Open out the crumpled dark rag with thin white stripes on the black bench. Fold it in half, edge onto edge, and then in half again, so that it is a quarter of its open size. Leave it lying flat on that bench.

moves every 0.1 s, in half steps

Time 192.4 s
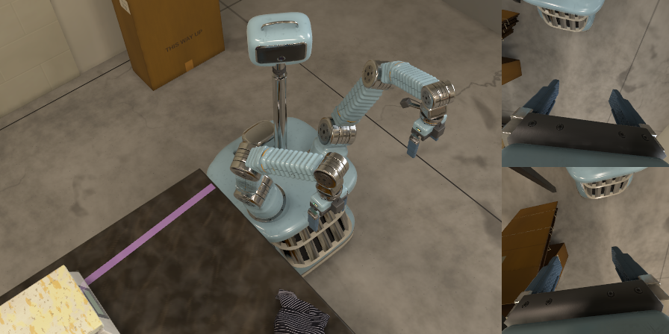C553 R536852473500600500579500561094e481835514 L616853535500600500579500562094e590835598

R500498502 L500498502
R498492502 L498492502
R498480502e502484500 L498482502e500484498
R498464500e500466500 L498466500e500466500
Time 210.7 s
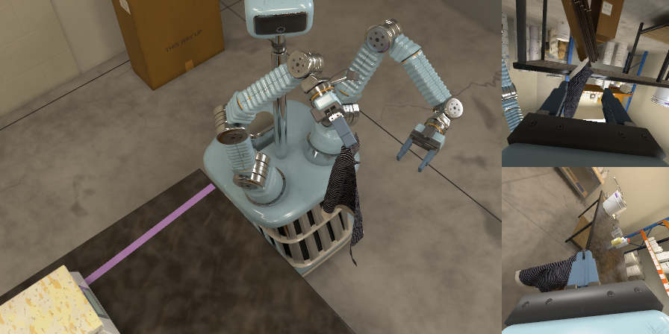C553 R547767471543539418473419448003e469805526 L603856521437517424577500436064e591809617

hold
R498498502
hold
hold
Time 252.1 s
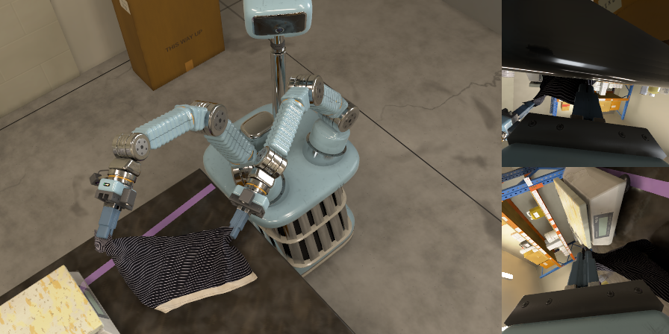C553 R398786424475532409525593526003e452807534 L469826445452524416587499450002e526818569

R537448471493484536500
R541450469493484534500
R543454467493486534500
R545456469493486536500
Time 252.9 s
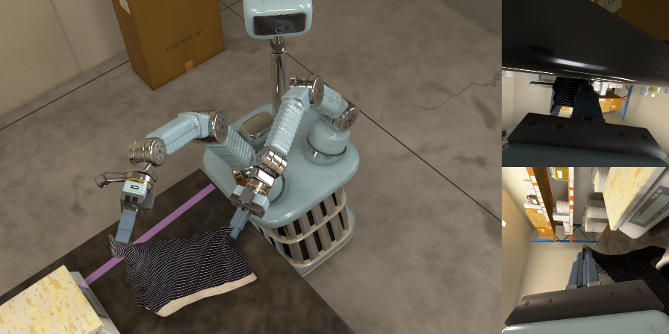C553 R414770410482513402474595518003e453808527 L469826445452524416587499450002e526818569

R553470470491488536500
R553470468493488536500
R551472472493488534500
R535480483495492522500
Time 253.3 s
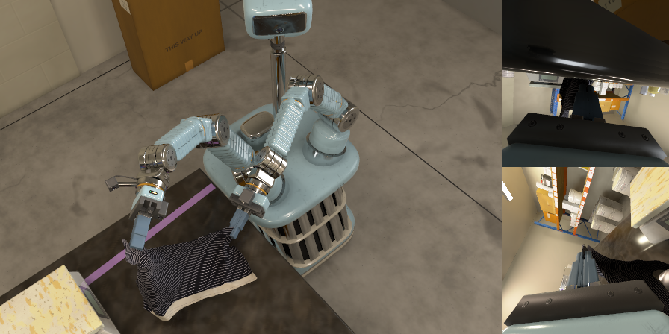C553 R424765404488505401451587511003e454809523 L469826445452524416587499450002e526818569

R516488497
R502494504
hold
hold
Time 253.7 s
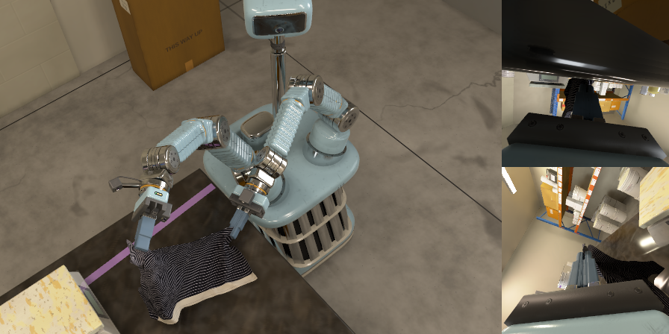C553 R426764403489504401448585509003e455809522 L469826445452524416587499450002e526818569

hold
hold
hold
hold
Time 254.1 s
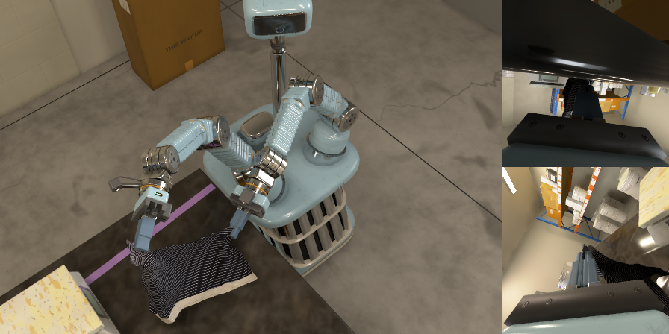C553 R426764403489504401448585509003e455809522 L469826445452524416587499450002e526818569

hold
hold
hold
hold
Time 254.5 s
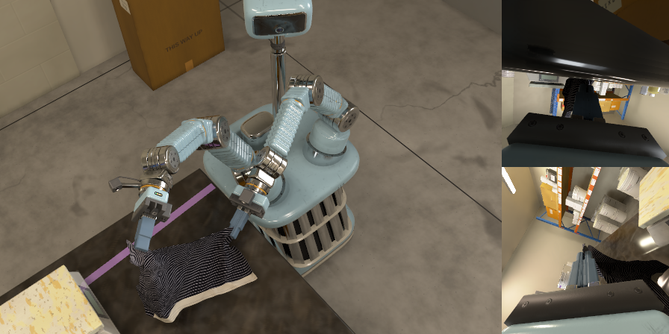C553 R426764403489504401448585509003e455809522 L469826445452524416587499450002e526818569

hold
hold
hold
hold
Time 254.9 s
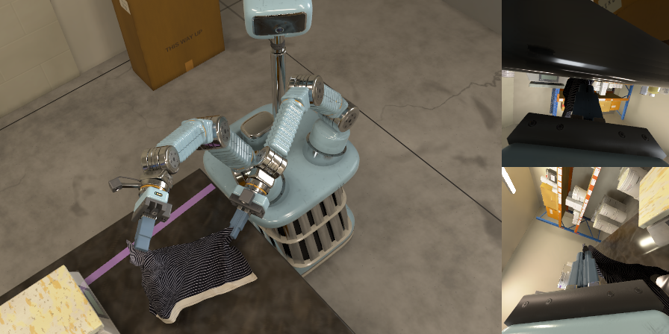C553 R426764403489504401448585509003e455809522 L469826445452524416587499450002e526818569

hold
hold
hold
hold
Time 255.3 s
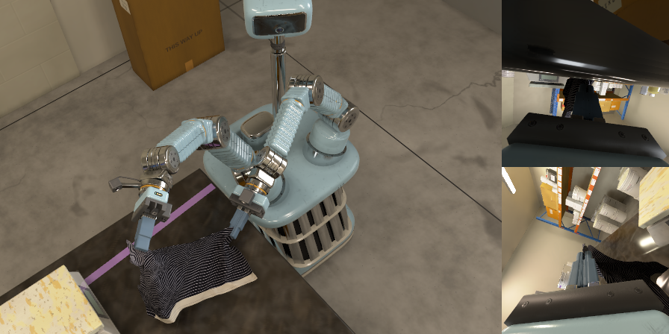C553 R426764403489504401448585509003e455809522 L469826445452524416587499450002e526818569

hold
hold
hold
hold
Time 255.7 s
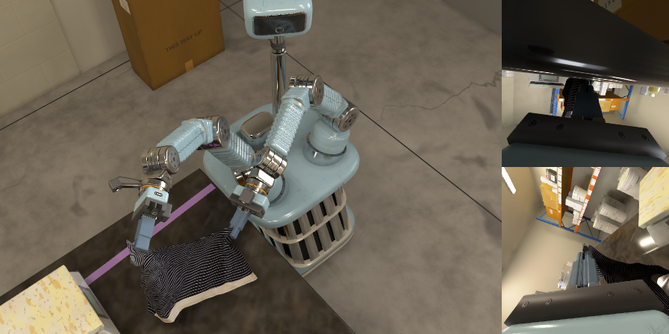C553 R426764403489504401448585509003e455809522 L469826445452524416587499450002e526818569

hold
hold
hold
hold
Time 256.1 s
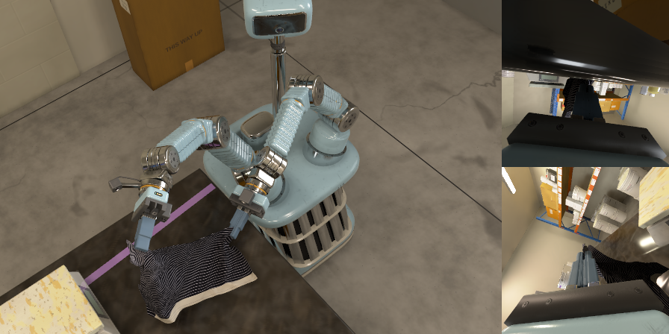C553 R426764403489504401448585509003e455809522 L469826445452524416587499450002e526818569

Re490504500
hold
hold
R500496504500500502500e488504500
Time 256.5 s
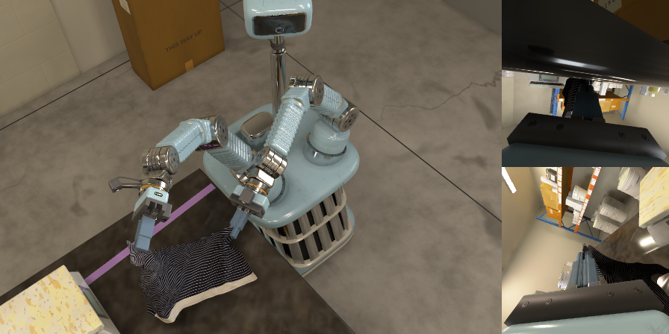C553 R426764403489504401448585509003e453809522 L469826445452524416587500450002e526818569

Re486504502
hold
Re486506500
hold
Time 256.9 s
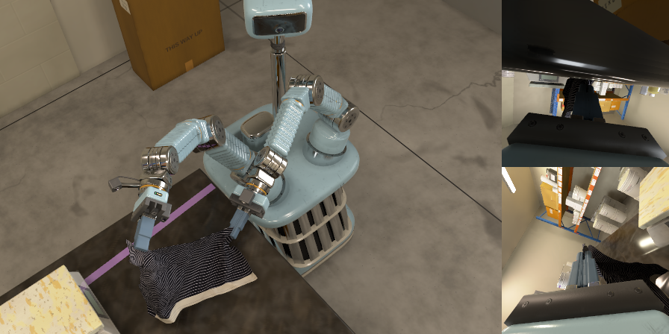C553 R426764403490504401447584509003e451810522 L469826445452524416587500450002e526818569

Re478510499
Re478510499
Re474512497
Re476512495
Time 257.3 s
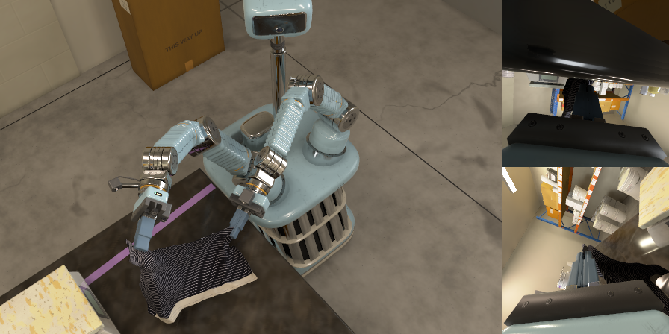C553 R426764403490504401447584509003e447812522 L469826445452524416587499450002e526818569

Re474514493
R504498496498498502500e476514489
R511506480498494508500e483516481
R515512468498492512500e487516474
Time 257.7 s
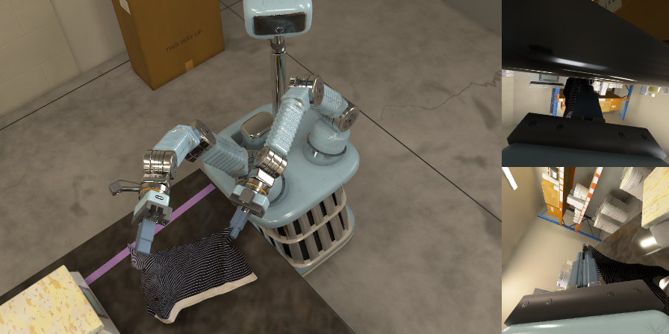C553 R427765400492503400444583507003e443814520 L469826445452524416587499450002e526818569

R513516466498492514500
R507518470498492514500
R499524474498492514500
R491526478498492512500
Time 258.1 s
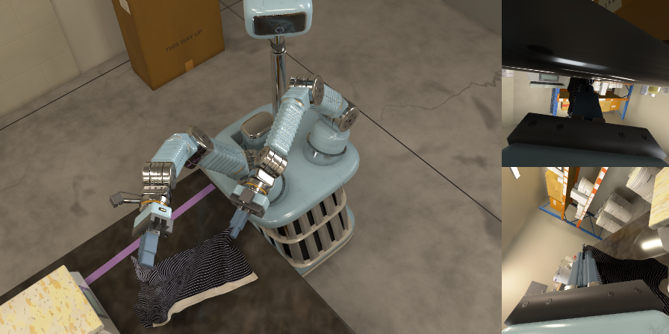C553 R429768395495501400439579504003e441817516 L469826445452524416587500450002e526818569

R500498502500500500500
hold
hold
hold
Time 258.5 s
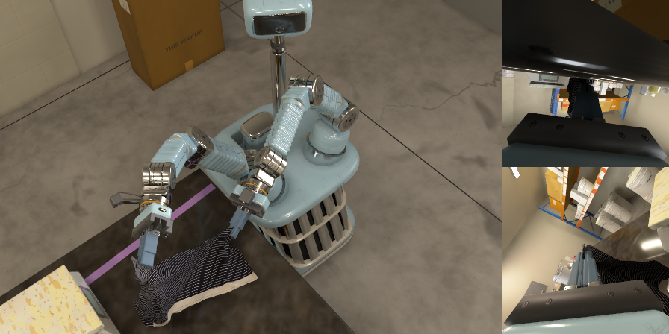C553 R429768395495501400439579504003e441817516 L469826445452524416587499450002e526818569

hold
hold
hold
hold
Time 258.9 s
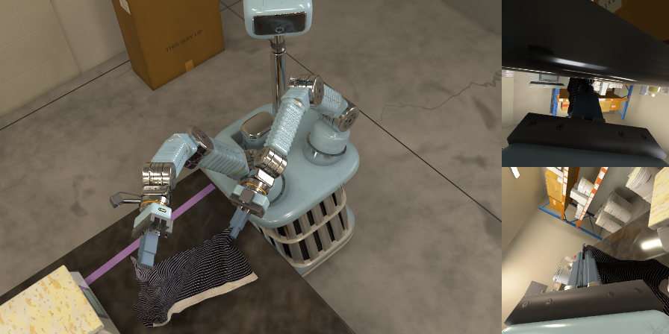C553 R429768395495502400439579504003e441817515 L469826445452524416587499450002e526818569

hold
hold
hold
hold
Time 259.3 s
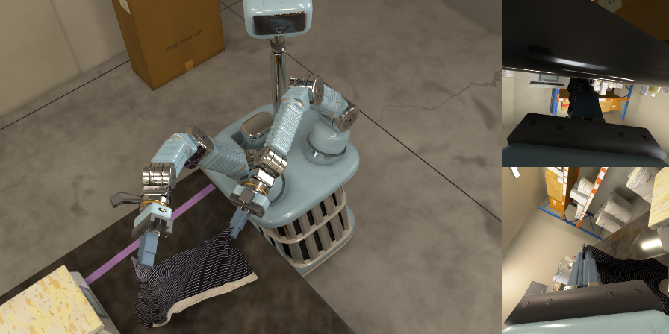C553 R429768395495502400439579504003e441817515 L469826445452524416587499450002e526818569

hold
hold
hold
hold
hold
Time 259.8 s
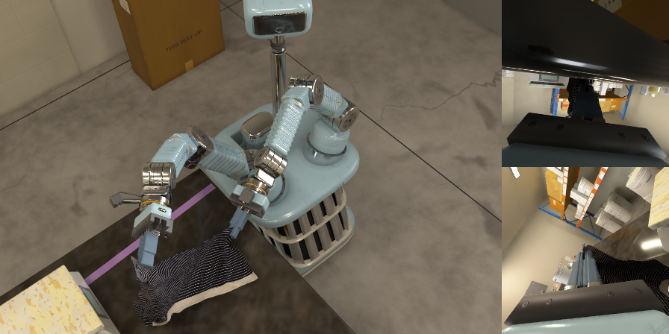C553 R429768395495502400439579504003e441817515 L469826445452524416587499450002e526818569

hold
hold
hold
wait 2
Re506496502
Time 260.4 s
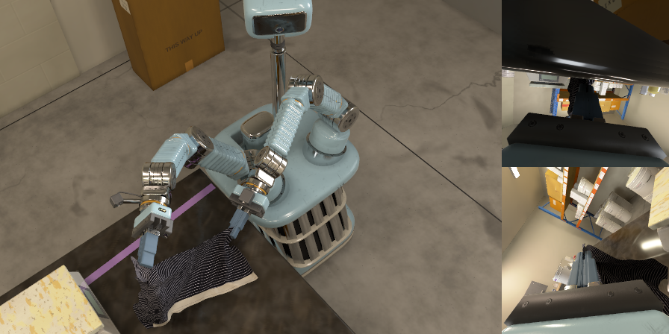C553 R429769395496502400439579504003e441817515 L469826445452524416587499450002e526818569

Re516490507
Re522486507
Re524484507
Re524486505
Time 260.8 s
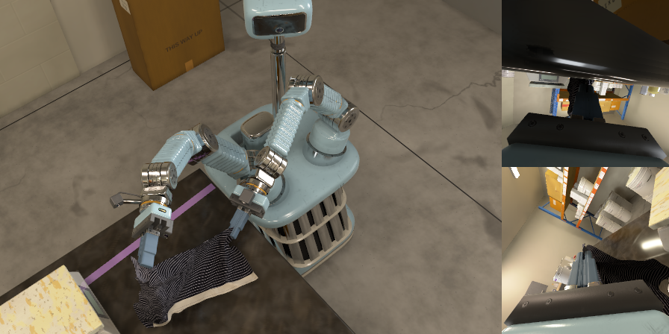C553 R429768395496501400439579504003e445815517 L469826445452524416587499450002e526818569

Re524488503
hold
R502496504e512494500
hold
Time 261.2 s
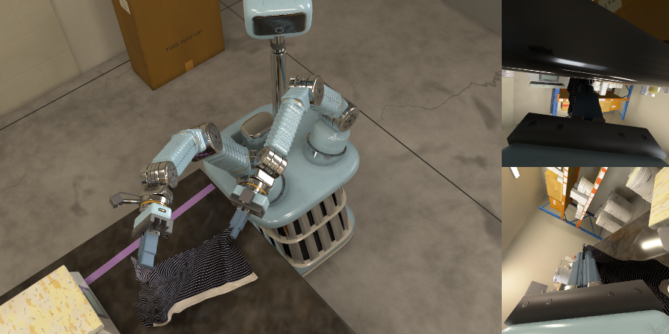C553 R429768395496502400439579504003e448813517 L469826445452524416587499450002e526818569

hold
hold
hold
R486508510502506492500
R472522513505514484500e501492520
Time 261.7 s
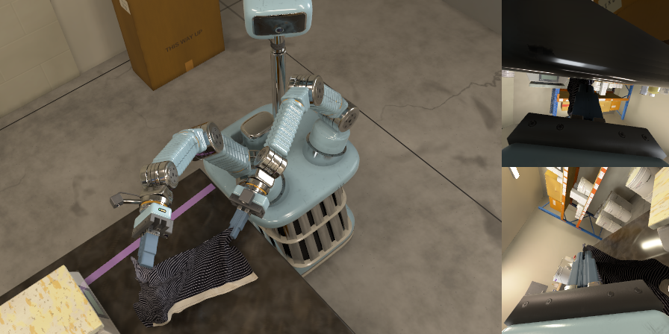C553 R428769395495502400440580505003e449812518 L469826445452524416587500450002e526818569

R457534517507520480500e493494528
R449540524507520478500e483498531
R441546534511518480500
R433550542515516482500
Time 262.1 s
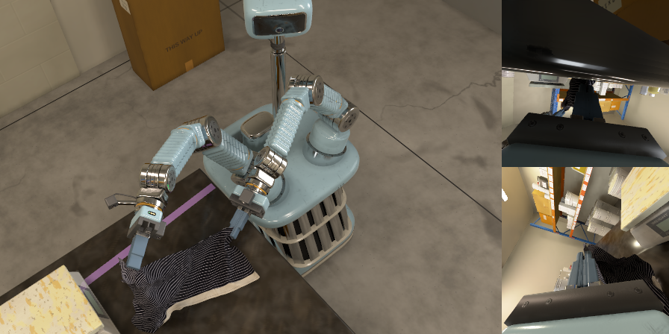C553 R418777399482509402453587516003e447811524 L469826445452524416587500450002e526819569

R430552548517512485500
R428556552519512485500
R432558556519510485500
R436558558520510487500
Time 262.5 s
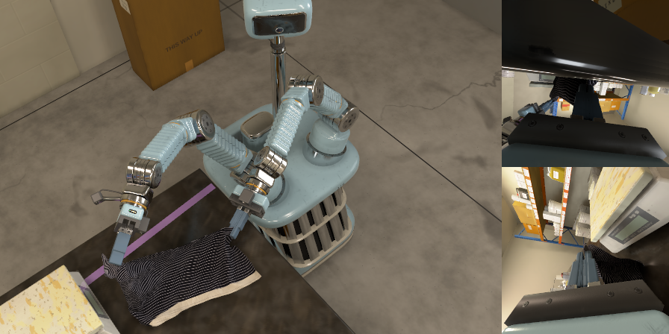C553 R404788408476522405464589530003e441812531 L469826445452524416587499450002e526818569

R440562560523510485500
R446564562525510485500
R450564566525510485500
R456562567525508485500
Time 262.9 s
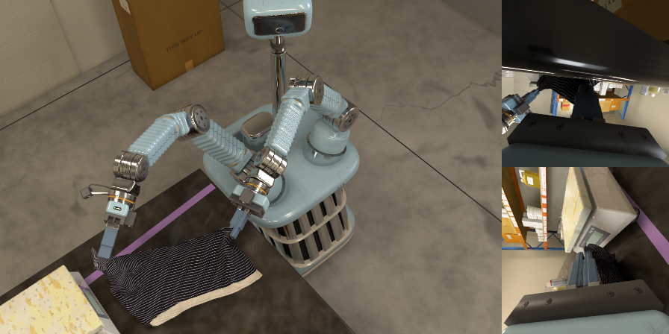C553 R393801420473538412475586545003e437814538 L469826445451524416587499450002e526818569

R460562565525508485500
R466560561523508485500
R472556561520508487500
R478552557520508487500
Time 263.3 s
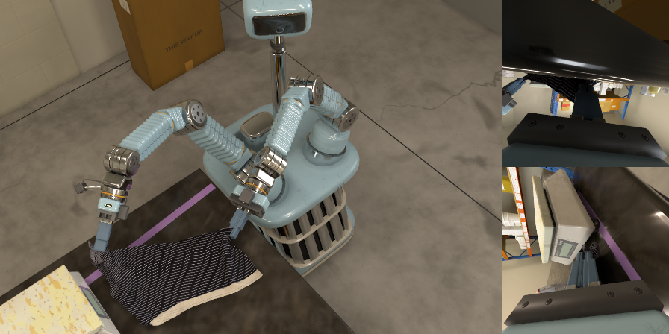C553 R386814432473554420487580558003e435815544 L469826445452524416587499450002e526818569

R482550555520508489500
R484548555518508489500
R486542550516506489500
R491524532510504492500
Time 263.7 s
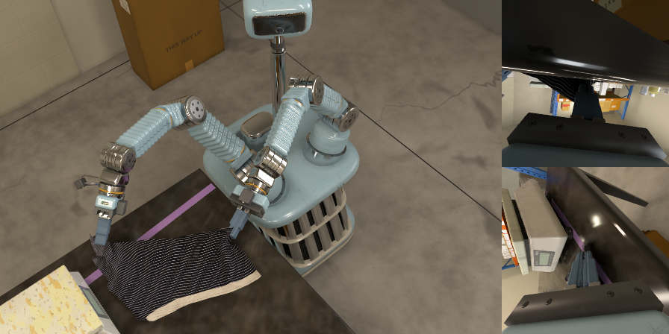C553 R382824442474565429496573568003e434815549 L469826445451524416587499450002e526819569

hold
hold
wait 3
R500498500
hold
